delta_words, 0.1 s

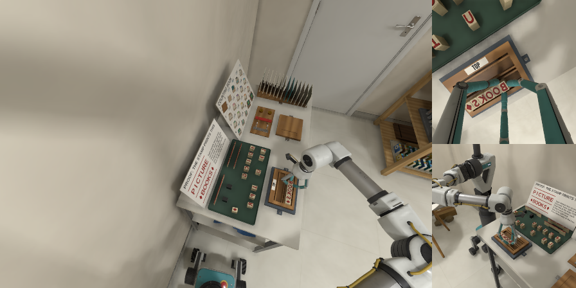R 371 886 345, 3 100 6, 99 -4 17, 23, tips 0 -19 200, 12 7 199, -18 11 200. Camera 937, 0 84 54, 100 1 0

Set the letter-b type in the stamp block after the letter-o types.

R down 1 open 2t500499500i501501500m499501500
